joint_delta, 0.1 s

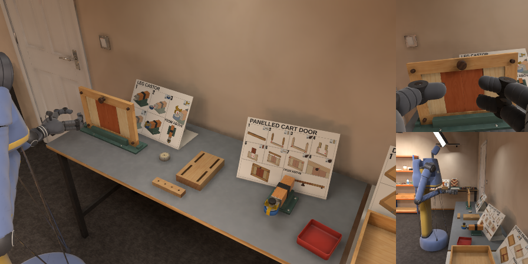R joints -21 13 -60 129 50 -2 79, 467 71 263, 99 16 0, 15 -97 -16, 44, tips 0 -34 159, 15 33 160, -15 33 160. Torso joints 892. Base. Camera -213 -1374 1101, 62 57 -54, 67 -74 -2

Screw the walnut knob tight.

R499501498499501505501501t500500500i500500500m500500500 B500500500
